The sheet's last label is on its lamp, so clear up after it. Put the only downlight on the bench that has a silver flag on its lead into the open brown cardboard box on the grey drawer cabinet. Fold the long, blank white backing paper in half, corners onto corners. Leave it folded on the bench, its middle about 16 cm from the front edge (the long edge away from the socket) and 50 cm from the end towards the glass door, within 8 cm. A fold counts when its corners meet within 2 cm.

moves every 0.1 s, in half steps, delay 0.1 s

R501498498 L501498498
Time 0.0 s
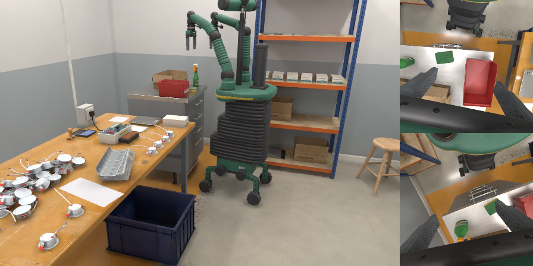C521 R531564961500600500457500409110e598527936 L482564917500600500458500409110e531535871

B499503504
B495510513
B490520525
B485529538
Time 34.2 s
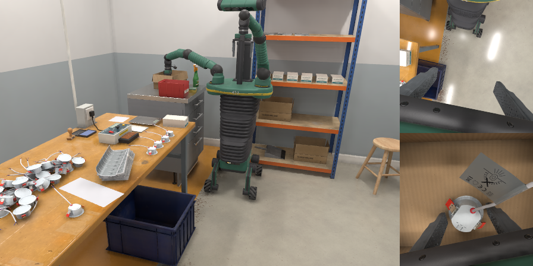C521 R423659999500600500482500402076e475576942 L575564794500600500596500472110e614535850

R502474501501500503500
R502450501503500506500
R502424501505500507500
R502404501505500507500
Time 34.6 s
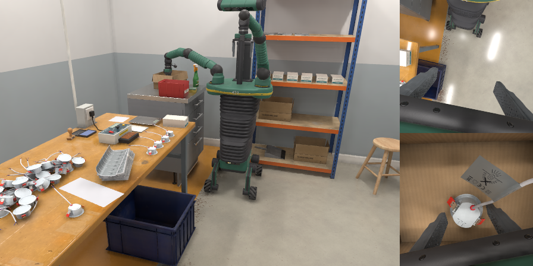C521 R423654999498600501482501402076e476572941 L575564794500600500596500472110e614535850

R502392501507500508500
R499390502507500508500
R500390500507500508500
R501396494508496507500
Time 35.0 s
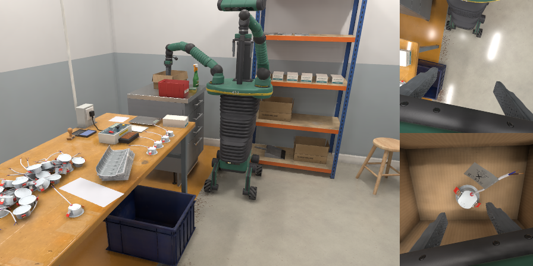C521 R422633999492600506482505402076e481562937 L575564794500600500596500472110e614535850

R499408481506486506500
R500434468503476502500e508478477
R499464456501470498500
R498486446500466496500
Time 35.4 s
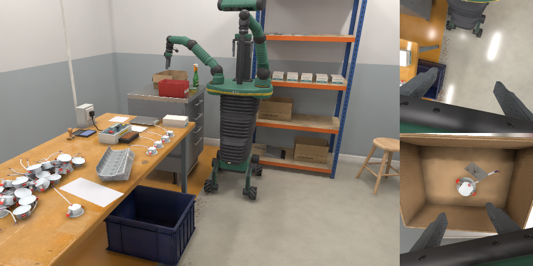C521 R422614996487599510491508401076e485555933 L575564794500600500596500472110e614535850

R499496444498464495500
R501500448498464495500
R501500448498464495500
R501500445499462493500
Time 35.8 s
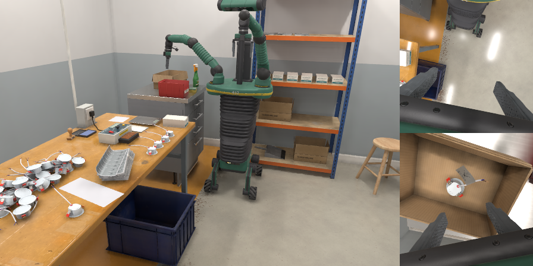C521 R421613985488599506517508402076e486551927 L575564794500600500596500472110e614535850

R501500445499464493500
R501500445498464495500
R501500448498464495500
R501498448498464495500
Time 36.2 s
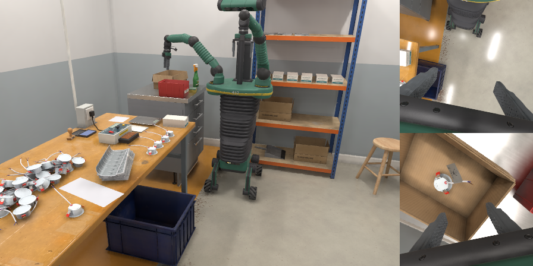C521 R421614973492600503543507410076e488547922 L575564794500600500596500472110e614535850

R501500448498464495500
R501500448499464493500
R500500447499464493500
R500500447498464495500
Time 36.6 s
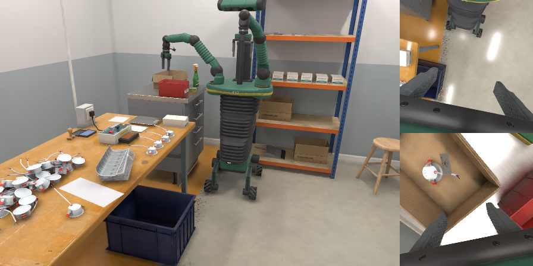C521 R421614962495600501565504425076e489545918 L575564794500600500596500472110e614535850

R501500448498464495500
R503498454500468496500
R502498463499474497500
R502498476499484497500
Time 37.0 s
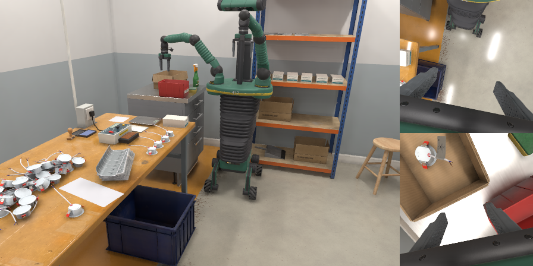C521 R420615951499600500583501444076e490544915 L575564794500600500596500472110e614535850

R502498492
R503498499500498500500
hold
hold
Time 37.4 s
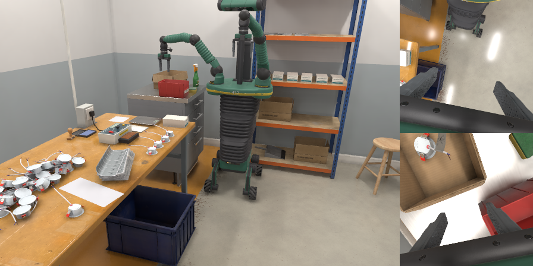C521 R420615948500600500587500450076e491543914 L575564794500600500596500472110e614535850

hold
B504502500
B512506500
B520510500
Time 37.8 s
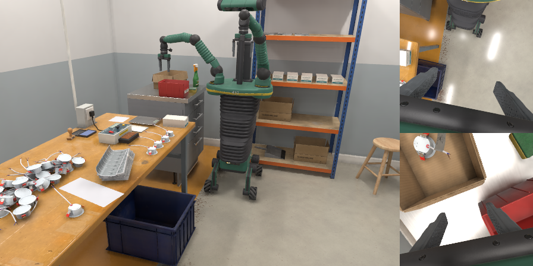C521 R420615947500600500587500450076e491543913 L575564794500600500596500472110e614535849

B528513500
B535517501
B542520501
B548523500
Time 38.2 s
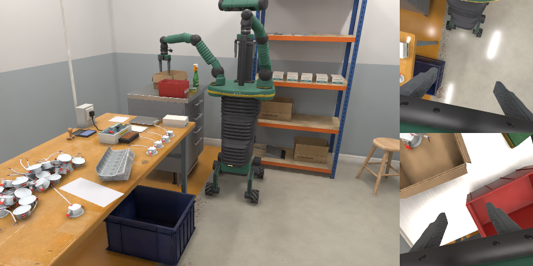C521 R423615932500600500587500450076e494543900 L578564778500600500596500472110e617535836

B552525500
B556527501
B560528501
B561529501
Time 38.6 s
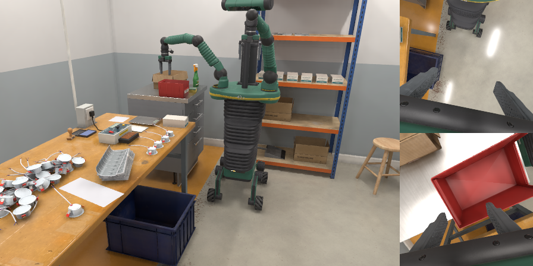C521 R427615905500600500587500450076e498543875 L583564752500600500596500472110e621535811

B561529501
B561529501
B560529501
B557527501
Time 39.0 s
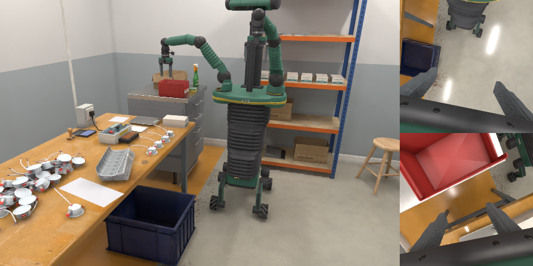C521 R432615875500600500587500451076e502543845 L588564722500600500596500473110e626535781

B552525501
B547523501
R501498507 B542520501
B535516500
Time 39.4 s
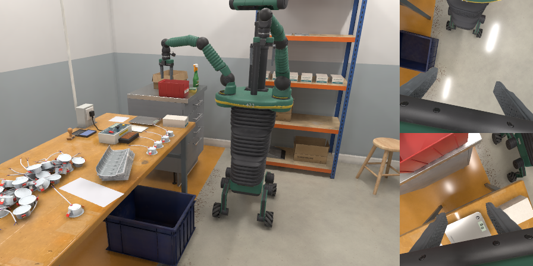C521 R436615849500600500587500451076e506543819 L593564697500600500596500473110e630535756

B528513500
B520510500
B511506500
B504502500
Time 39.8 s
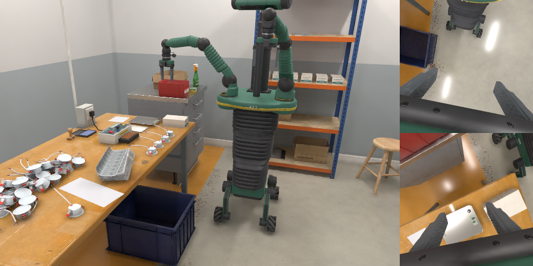C521 R438615837500600501587500451076e508544805 L595564685500600501596500473110e632535742

B503500500
B506500500
B511501500
B516501500
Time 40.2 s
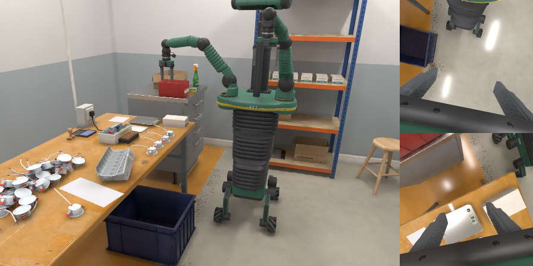C521 R437615836500600500587500451076e508544802 L594564684500600500596500473110e632535739

B520501501
B524502501
B528503500
B532502500
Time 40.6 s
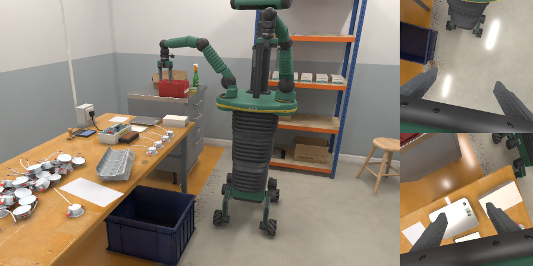C521 R436615826500600500587500451076e507543793 L593564674500600500596500473110e631535731

B536502500
B539503500
B543504500
B547504501
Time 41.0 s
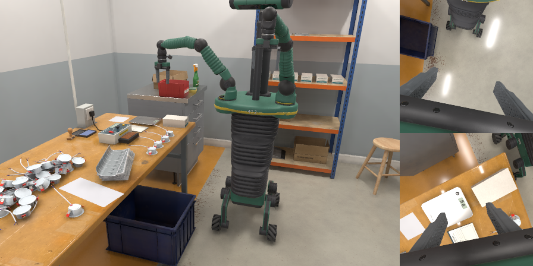C521 R432615810500600500587500451076e504543778 L589564658500600500596500473110e628535716

B550504501
B553504500
B556504500
B559504501
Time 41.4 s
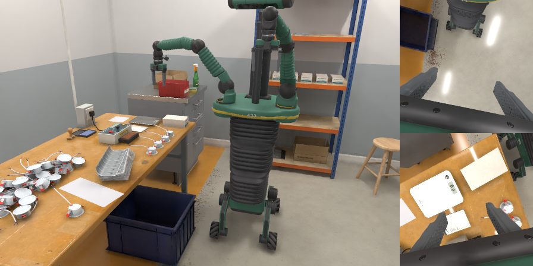C521 R428615787500600500587500451076e500543756 L585564635500600500596500473110e624535694

B562504501
B564505501
B565505500
B567505500
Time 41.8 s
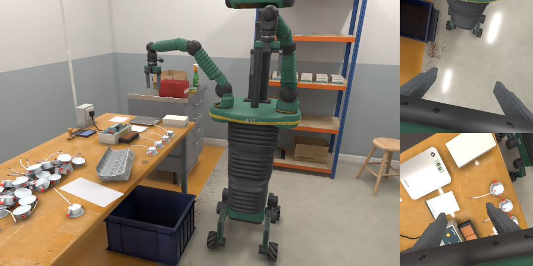C521 R422615759500600500587500451076e494543729 L580564608500600500596500474110e618535667

B570506501
B571506501
B572505501
B573505501
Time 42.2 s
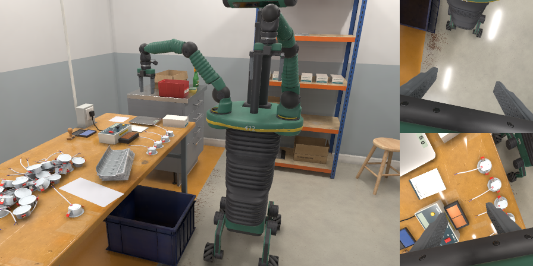C521 R417615728500600500587500452076e488543699 L574564577500600500596500474110e613535637

B573506500
B573506500
B574506501
B574506501
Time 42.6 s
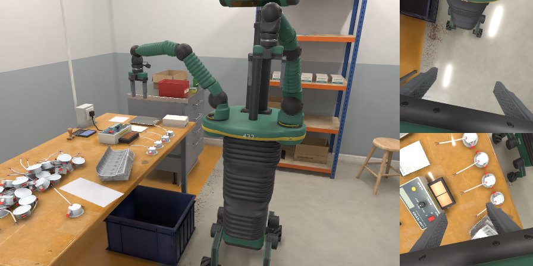C521 R410615696500600500588500452076e482543667 L568564545500600500597500474110e607535605

B574506501
B573505501
B572505500
B571505500
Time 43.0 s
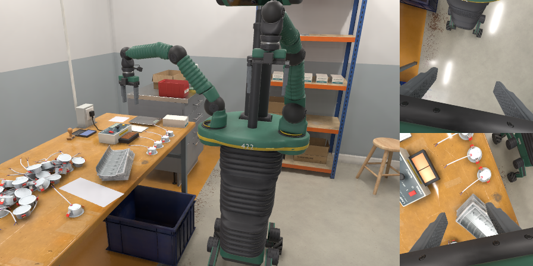C521 R404615663500600500588500452076e476543634 L563564512500600500597500474110e601535573

B569506501
B567505501
B566505501
B564505501
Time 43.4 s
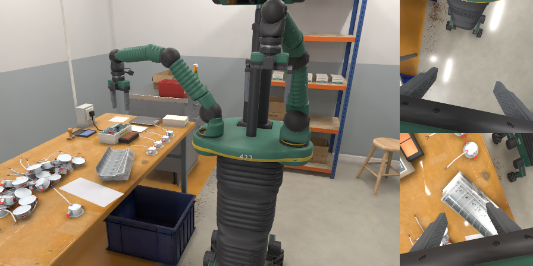C521 R398615632500600500588500452076e470543604 L557564482500600500597500474110e595535542

B562505500
B560504500
B557504501
B553504501
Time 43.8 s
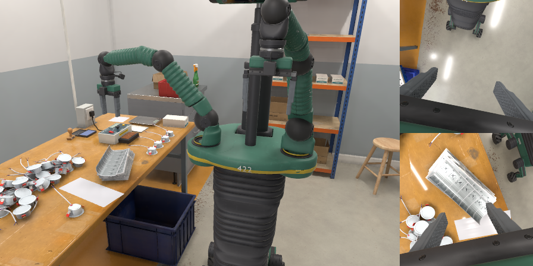C521 R393615605500600500588500452076e465543576 L552564455500600500597500475110e590535515

B550504500
B547504500
B544504500
B540503501
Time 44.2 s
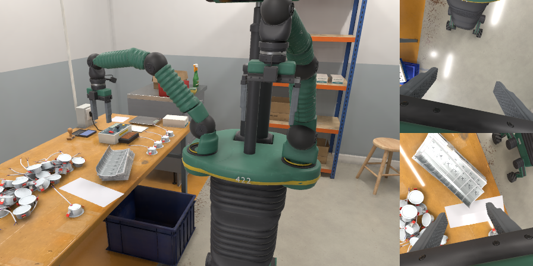C521 R389615584500600500588500452076e461543554 L548564434500600500597500475110e586535493

B536503501
B533502500
B529502500
B525502500
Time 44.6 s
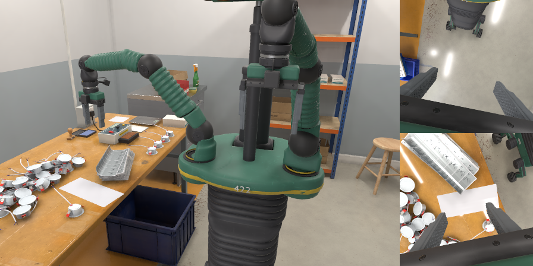C521 R386615568500600500588500452076e458544537 L546564418500600500597500475110e583535476

B520502500
B516501500
B512501500
B508501500
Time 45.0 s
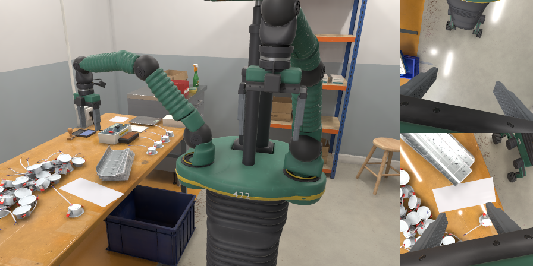C521 R385615559500600500588500452076e456543527 L544564409500600500597500475110e581535466

hold
hold
hold
hold
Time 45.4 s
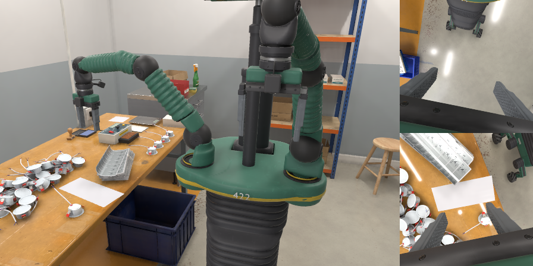C521 R385615558500600500588500452076e456544526 L544564409500600500597500475110e581535465

hold
R501512498500500500534
R498532499
R494562499
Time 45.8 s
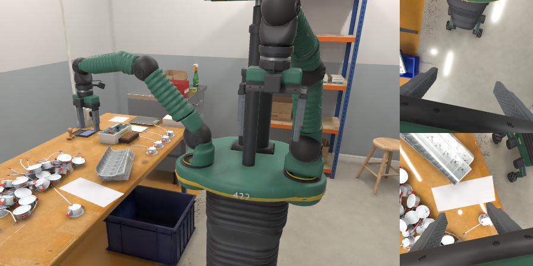C521 R384617558500600500588500452085e456544526 L544564409500600500597500475110e581535465

R490584497500502500500
R487598495
R487604495
R487606495501502503500
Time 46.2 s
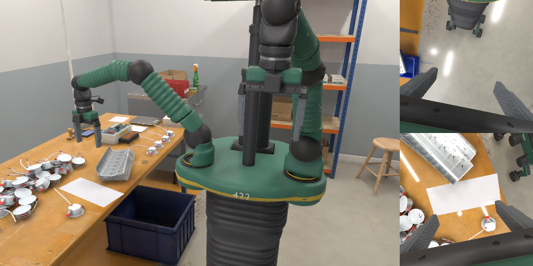C521 R382636557501600500588499452110e451547525 L544564409500600500597500475110e581535465

R487606495
R489606496499502502500
R492608498
R494608499
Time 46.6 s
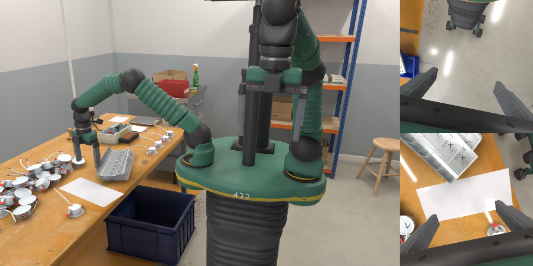C521 R379659556501600500587499451110e444555526 L544564409500600500597500475110e581535465

R497606498501502503500
R499596502
R501584503
R502562501
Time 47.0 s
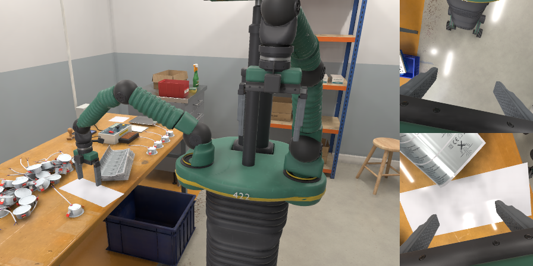C521 R378681555500600500586500450110e436566528 L544564409500600500597500475110e581535465

R502542501
R502528501
R502520501
R503510502500500500500
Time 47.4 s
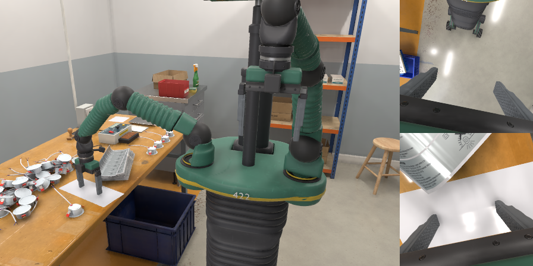C521 R378691555500600500587500450110e433572529 L544564409500600500597500475110e581535465

R502502501
hold
hold
R502502501500500500490
R502502501500500500490
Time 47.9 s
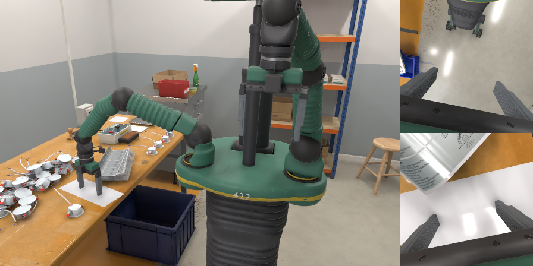C521 R378691555500600500586500450110e432573529 L544564409500600500597500475110e581535465

R503502502500500500490
R503502502500500500490
R502502501500500500490
R502502501500500500490
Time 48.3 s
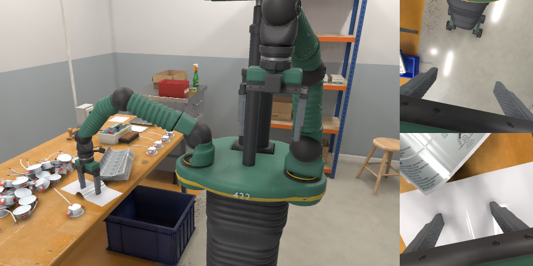C521 R378691555500600500587500450090e432573529 L544564409500600500597500475110e581535465

R502502501500500500490
R502502501500500500490
R502502501500500500490
R502502501500500500490
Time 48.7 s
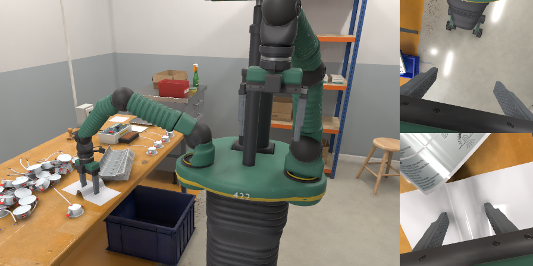C521 R378691555500600500587500450071e432574529 L544564409500600500597500475110e581535465

R502502501500500500490
hold
R503502502500500500497
hold
